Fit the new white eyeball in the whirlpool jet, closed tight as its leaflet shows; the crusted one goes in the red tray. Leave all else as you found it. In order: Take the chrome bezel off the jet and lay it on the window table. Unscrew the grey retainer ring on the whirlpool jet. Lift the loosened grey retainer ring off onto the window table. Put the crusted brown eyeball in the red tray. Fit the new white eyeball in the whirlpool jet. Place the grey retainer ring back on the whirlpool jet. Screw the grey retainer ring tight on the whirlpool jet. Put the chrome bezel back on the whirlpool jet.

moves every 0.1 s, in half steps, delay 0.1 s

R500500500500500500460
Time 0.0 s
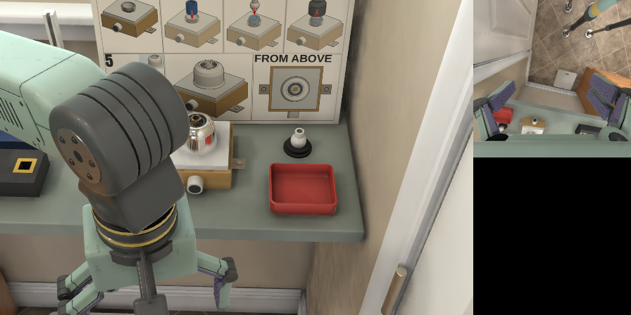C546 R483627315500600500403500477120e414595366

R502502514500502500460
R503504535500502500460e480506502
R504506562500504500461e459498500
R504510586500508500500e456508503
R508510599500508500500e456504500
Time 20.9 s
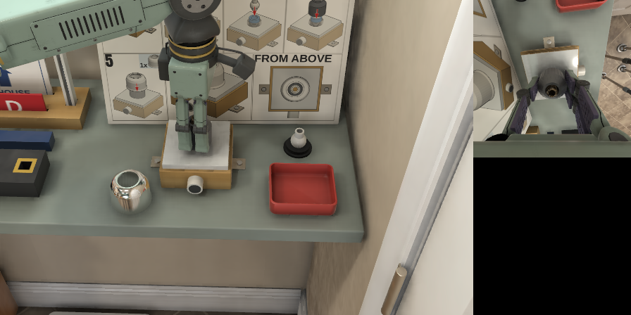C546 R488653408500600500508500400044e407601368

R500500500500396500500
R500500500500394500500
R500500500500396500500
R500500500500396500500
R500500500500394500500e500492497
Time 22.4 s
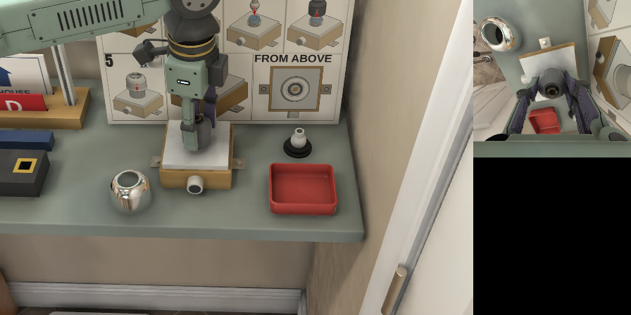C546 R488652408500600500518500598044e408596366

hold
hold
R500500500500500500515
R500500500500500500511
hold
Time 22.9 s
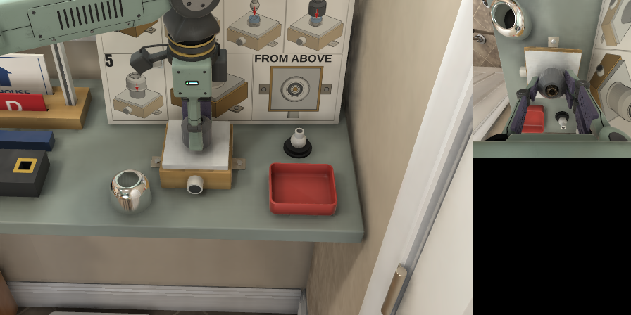C546 R488652408500600500498500600046e408595366

hold
R500500500500502500500
R500500500500522500500
R500500500500550500500
R500500500500578500500e498520507
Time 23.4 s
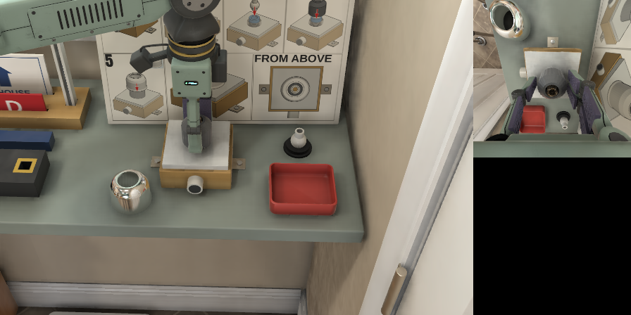C546 R488652408500600500505500600056e408595366

R500500500500596500500
R500500500500602500500
R500500500500606500500
R500500500500606500500
R500500500500604500500
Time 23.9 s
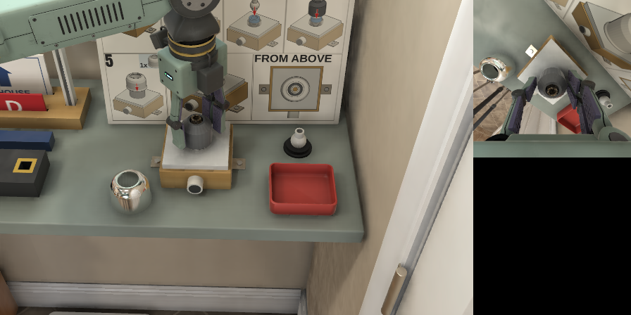C546 R488652408500600500581500559056e408600368

R500502500500604500500
R500500500500606500500
R500500500500606500500
R500500500500608500500
R500500500500606500500
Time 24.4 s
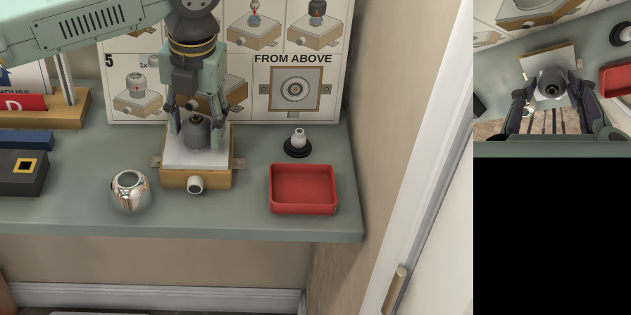C546 R488652408500600500589500455056e408605369

R501500499500606500500
R500502500500606500500
R500500500500606500500
R500500500500604500500
R500500500500604500500
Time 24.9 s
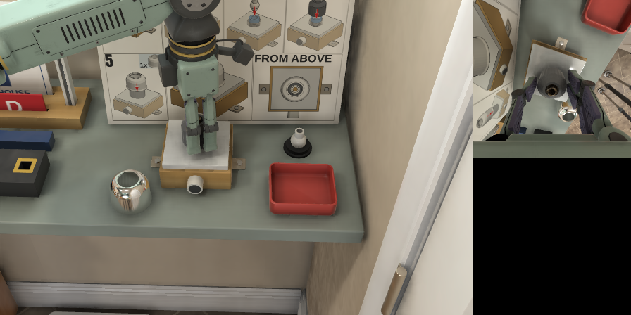C546 R488652408500600500509500400056e408608370

R500500500500606500500
R500500500500606500500
R500500500500606500500
R500500500500604500500
R500500500500604500500e499492499
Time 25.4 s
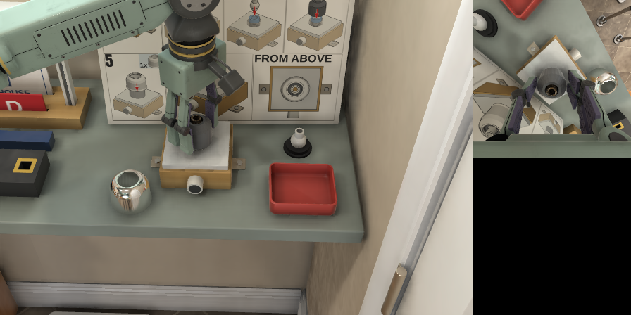C546 R488652408500600500427500432056e408610370

R500500500500604500500
R500500500500606500500
R500502500500604500500
R500500500500592500500
R500500500500572500500
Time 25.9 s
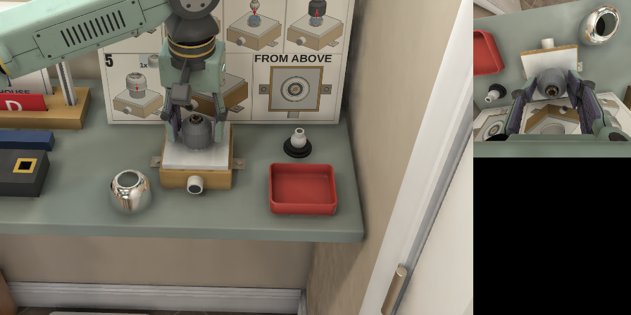C546 R488652408500600500403500526056e408610370

R501500499500544500500
R500500500500516500500
hold
R500500500
R500500500500498500460
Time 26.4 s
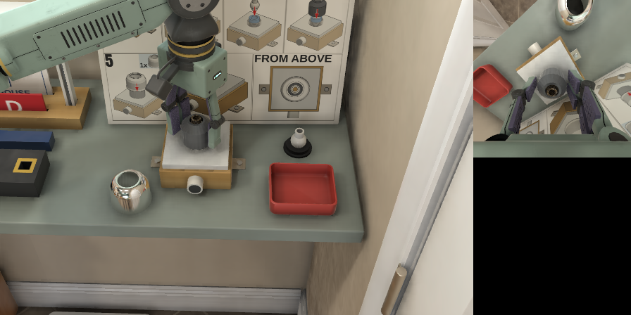C546 R488652408500600500419500559056e408611371

R500500500500500500460
R500500500500500500460
R500500500500500500460
R500500500500500500490
R500500500500500500490
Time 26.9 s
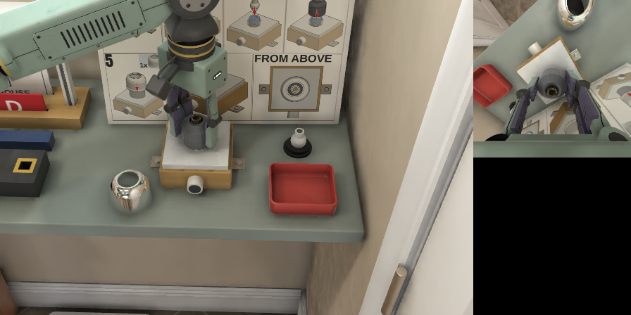C546 R488652408500600500419500558045e408611371

R500500500500500500490
hold
R500500500500498500500
R500500500500478500500
R500498500500450500500
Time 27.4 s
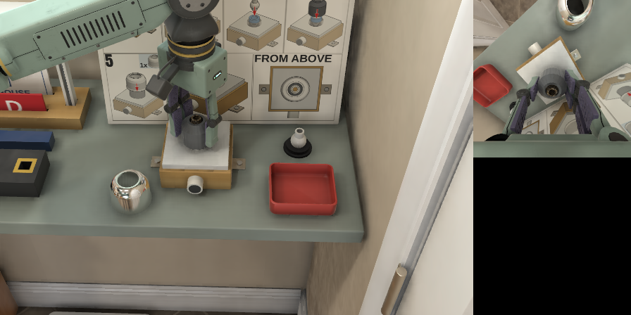C546 R488652408500600500417500556044e408610371

R500498500500424500500
R500496500500404500500
R500496500500396500500
R500496500500392500500
R500496500500394500500
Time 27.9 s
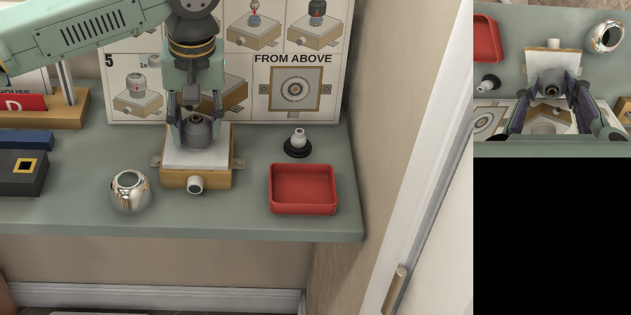C546 R488652408500600500401500488044e408608370

R500496500500394500500
R500496500500392500500
R500496500500394500500
R500496500500396500500
R500496500500394500500
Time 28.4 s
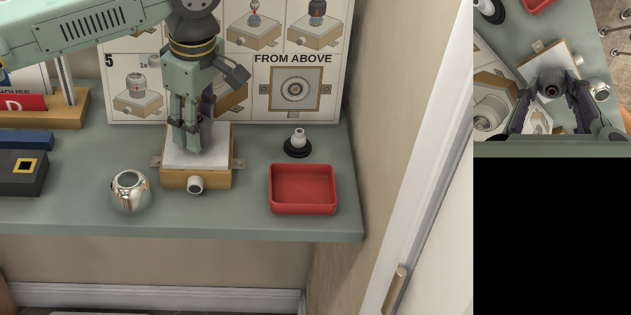C546 R488652408500600500458500409044e408605369

R500496500500394500500
R500496500500392500500
R499496499500394500500
R499496499500394500500
R499496499500394500500
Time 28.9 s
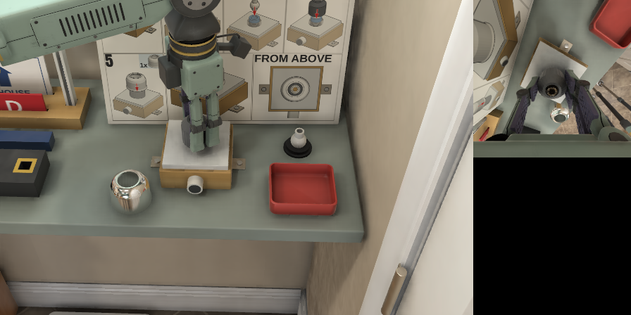C546 R488652408500600500563500422044e408600368

R499496499500396500500
R499496499500396500500
R499496499500394500500
R500496500500394500500
R501496499500392500500e500502500
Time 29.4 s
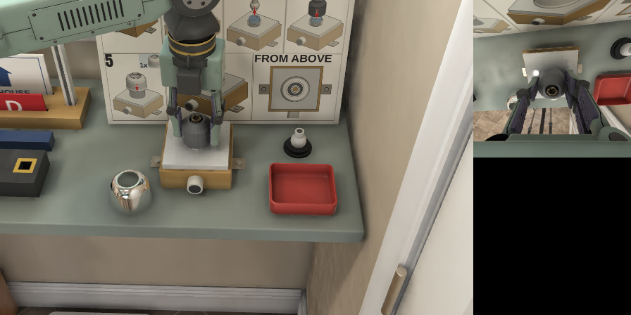C546 R488652408500600500600500501044e408596367

R501496499500394500500
R500496500500394500500
R501496499500394500500e500500500
R500496500500394500500e498510504
R501496499500408500500
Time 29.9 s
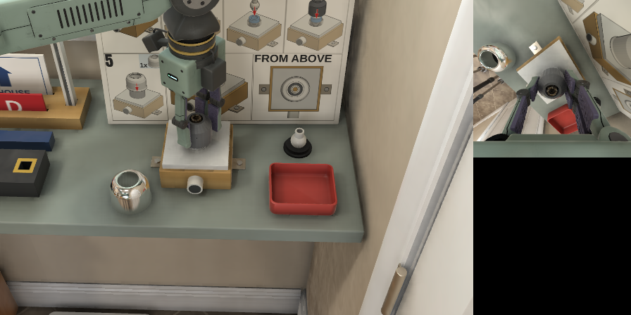C546 R488652408500600500552500586044e408596366

R501496499500426500500
R500500500500456500500
hold
hold
R500498500500500500500
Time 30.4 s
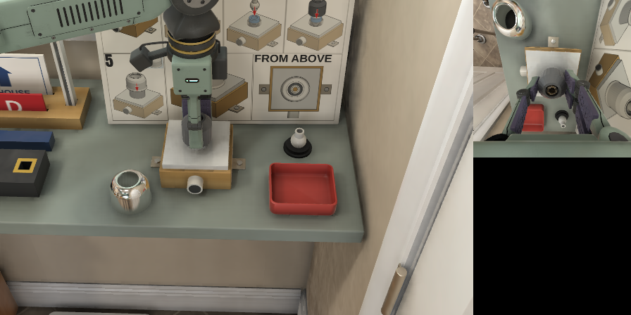C546 R488651408500600500498500600044e408595366

hold
R500484500
R500464500
R496438498
R489422500500502500500
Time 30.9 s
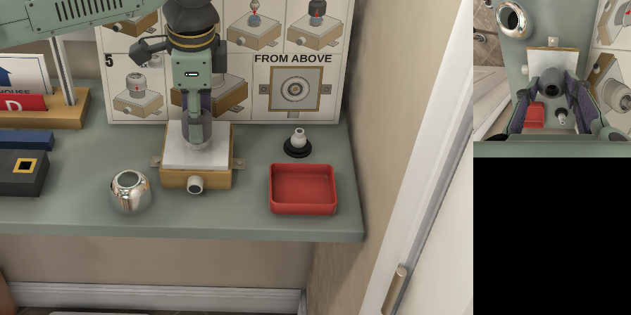C546 R488647408500600500498500600044e408593365

R459442506500506500500
R425478513499510501500
R403508516499512501500
R405522515500512500500
R413538513500512500500
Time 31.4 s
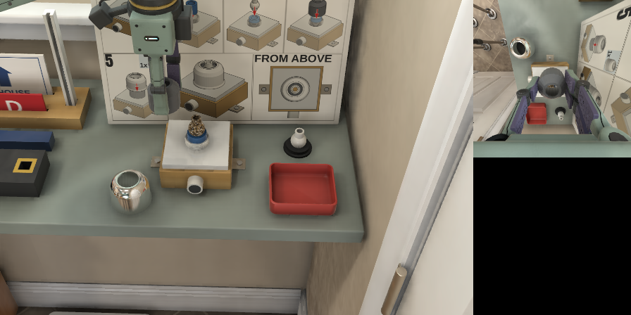C546 R471637410500600500506500600044e393588361

R427552510499510501500e436532496
R456568508499506501500e459536503
R484576504e479532506
R497578500e490532510
R500576500
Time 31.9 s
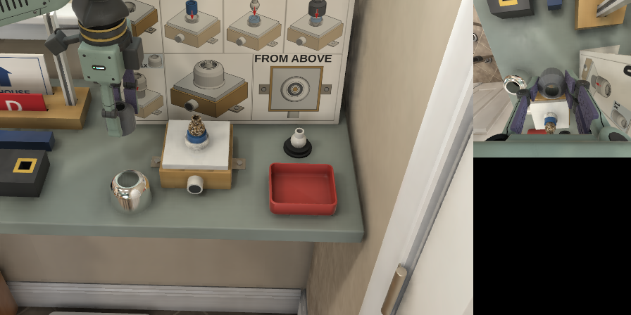C546 R458652412500600499512501599044e384595361

R500560500
R500542500
R501520499
hold
R500502500
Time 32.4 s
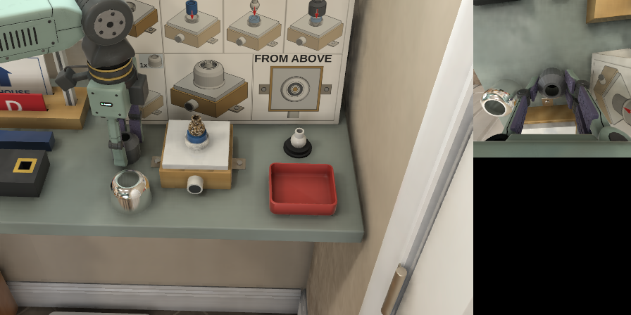C546 R458666412500600500512500599044e382601363

hold
R499502501500500500514
R500502500500500500512
hold
R500500500
R500498500
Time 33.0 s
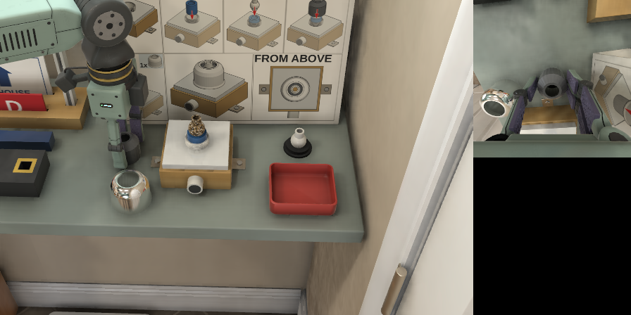C546 R458667412500600500512500599057e382601363

R500484500
R500464500
R500440500
R500422500
R511416498500502500500
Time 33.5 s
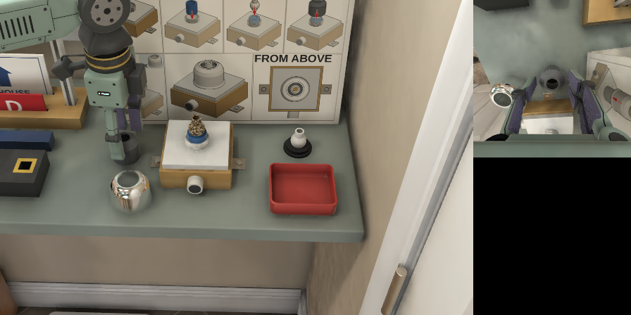C546 R458659412500600500512500599057e383598362

R527416497
R553434492500504500500
R577458488500508500500
R591472486499508501500
R592480488501508501500
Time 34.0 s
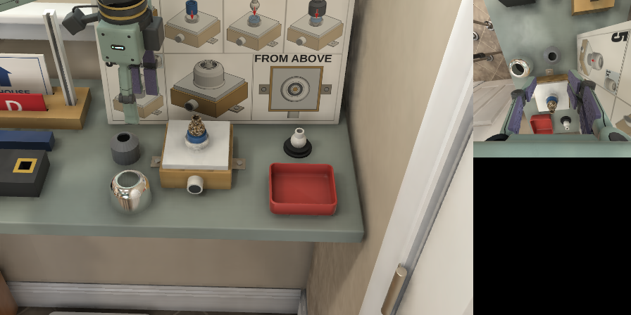C546 R472639410500600500516500599057e398590362

R580502489501506501500
R561528489500504500500
R536540494
R513538499501502499500
R501524499
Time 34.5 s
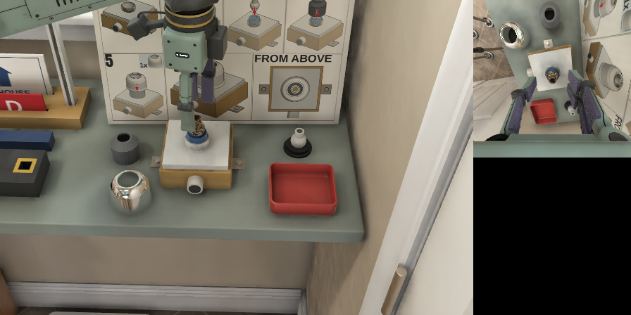C546 R488643408499600500520501598057e409593365

hold
hold
R499500501500500500460
R500500500500500500460
R500500500500500500460
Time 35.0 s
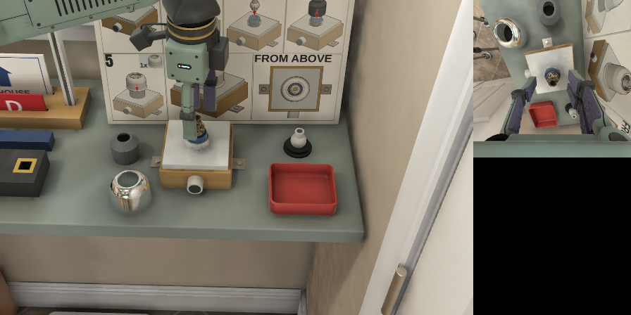C546 R488645408500600500521500598053e409593365

R500500500500500500460
R500500500500500500460
R500500500500500500466
hold
hold
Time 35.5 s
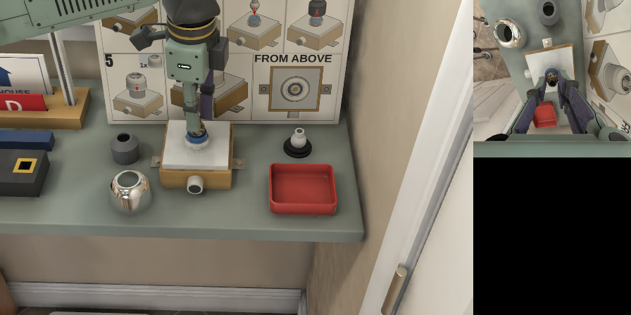C546 R488645408500600500521500598016e409593365

hold
hold
R500498500
R503482500
R506462497
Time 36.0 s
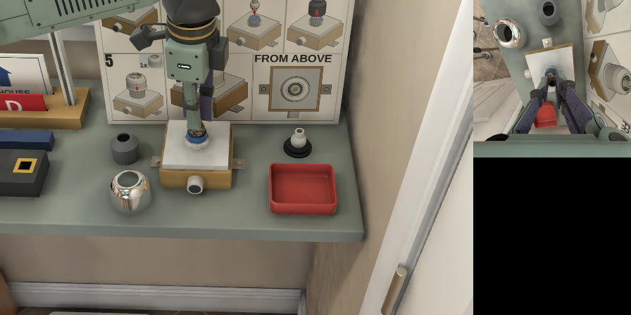C546 R488645408500600500521500598012e409593365

R532460487
R563470474
R586490463
R595506458
R598514458
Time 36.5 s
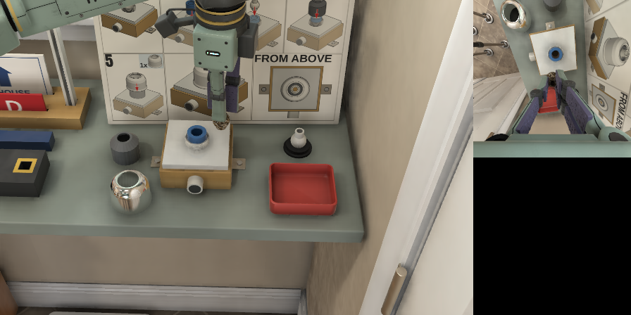C546 R500638403500600500521500598012e420590363

R599518460
R585532465
R568546470
R543552482
R516544493
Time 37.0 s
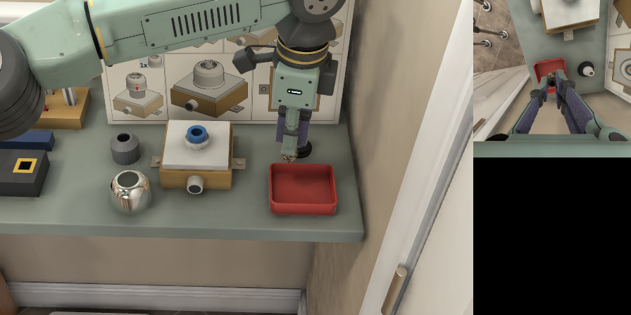C546 R524645392499600500521500598012e441595361

R501528499
R499510501
hold
hold
R500520500
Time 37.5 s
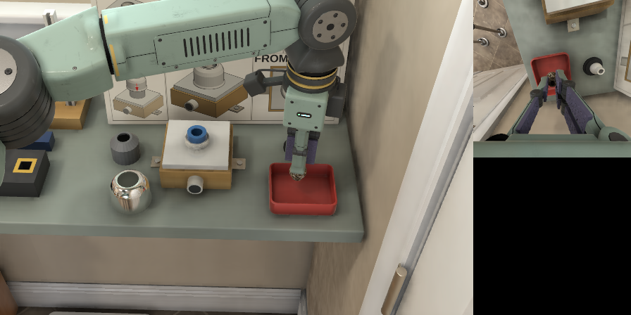C546 R526652391500600500521500598012e441598362

R500540500
R499544501
R500534500
R500518500
hold
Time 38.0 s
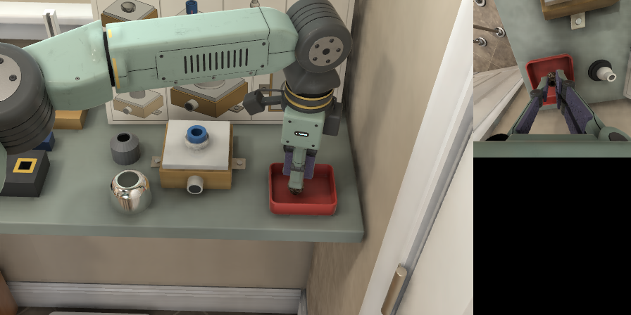C546 R526661392500600500521500598012e441601363

hold
hold
R500500500500500500524
hold
hold
hold
